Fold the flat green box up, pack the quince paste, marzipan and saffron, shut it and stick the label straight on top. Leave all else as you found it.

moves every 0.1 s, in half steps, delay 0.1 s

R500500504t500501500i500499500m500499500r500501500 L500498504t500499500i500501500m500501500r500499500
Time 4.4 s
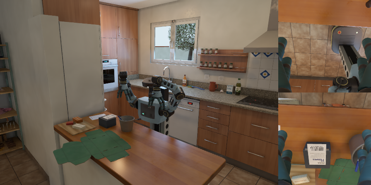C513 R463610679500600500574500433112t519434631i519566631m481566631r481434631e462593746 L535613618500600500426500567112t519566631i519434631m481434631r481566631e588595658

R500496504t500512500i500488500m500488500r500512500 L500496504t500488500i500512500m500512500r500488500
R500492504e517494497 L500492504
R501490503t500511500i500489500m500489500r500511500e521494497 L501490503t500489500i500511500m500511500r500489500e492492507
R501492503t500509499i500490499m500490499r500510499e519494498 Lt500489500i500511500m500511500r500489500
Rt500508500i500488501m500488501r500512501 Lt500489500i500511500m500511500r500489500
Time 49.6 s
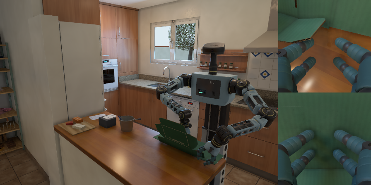C513 R578664557500600500569500428030t519477631i519523631m481522631r481476631e545586622 L597660504465589530567546442031t519523631i519476631m481477631r481523631e688597513

Rt499500500 L553494580502516501500
L544496580
Rm500502500r500503500 L526498576
L502500572
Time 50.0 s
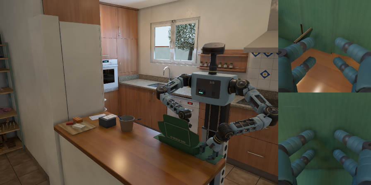C513 R578664557500600500569500428030t518477631i519523631m481522631r481476631e545586622 L604659515467588533562547437030t519523631i519477631m481477631r481523631e695595513

Rt500500501 L480500570e488506501
Ri500501501 L455500572e464516501
Rm500501501r500504500 L436498572e445520501
Rt500500501 L425498566
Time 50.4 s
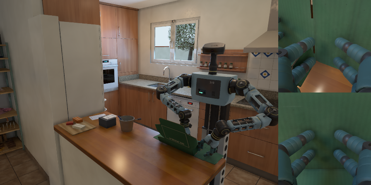C513 R578664557500600500569500428030t518477631i519523631m481523631r481476631e545586622 L601660527467588534562547437029t519523631i519478631m481477631r481523631e693597514

L424498555m500499500
L443498537
L472500518m500498500
L515500492
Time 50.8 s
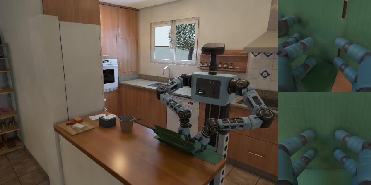C513 R578664557500600500569500428029t518477631i519523631m481524631r481478631e545586622 L591659534468588534561547437029t519523631i519478631m481478631r481523631e685600514

L551500466
L579500444
Rr500501500 L590500434
L581500441498500499500
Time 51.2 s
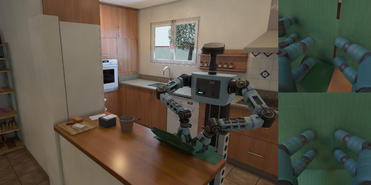C513 R578664557500600500569500428029t518477631i519523631m481524631r481478631e545586622 L598659530467588534561547437029t519523631i519478631m481476631r481523631e693597514

L564498462495500497500
Rt501499500 L548496496488498497500m500501500
Rr500499500 L540494528481498493500
L536492559473496492500
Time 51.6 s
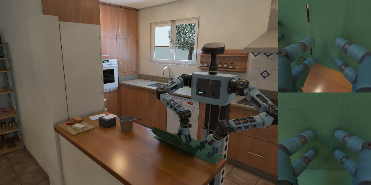C513 R578664557500600500569500428029t518477631i519523631m481523631r481479631e545586622 L608659524468589532562545436029t519523631i519478631m481476631r481523631e699594514

L534492584465494490500
L522494609459494488500
Rm500501501 L512496625458494487500
Rr500499501 L503498631458496485500
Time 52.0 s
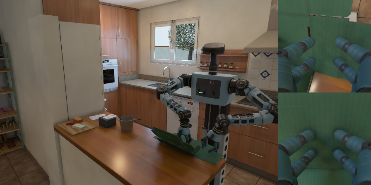C513 R578664557500600500570500428029t519477631i519522631m481523631r481478631e545586622 L613659534472595516565531431029t519523631i519478631m481477631r481523631e703593514

Ri500502501 L503500627461496489500
Rr500498501 L513500619467496491500
L529500613470496493500
L552502615472496489500
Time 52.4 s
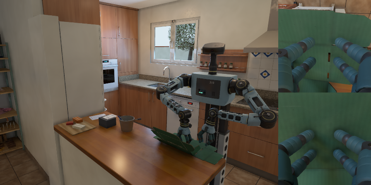C513 R578664557500600500570500428030t519477631i519522631m481523631r481478631e545586622 L614659554479598494568511428030t519523631i519477631m481477631r481523631e691604517

Rt500500501i500502501 L566502615473496487500e432566556
L554500587479496488500
Ri500503501r500497501
Rm500502500
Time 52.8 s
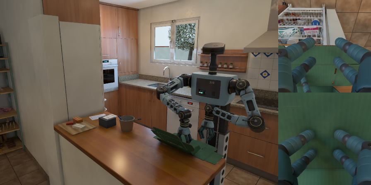C513 R578664557500600500570500428029t519477631i519523631m481523631r481478631e545586622 L623659572485597479570495429030t519523631i519477631m481477631r481523631e680615526

Rm500501500r500497500
hold
Ri500503500r500496500
hold
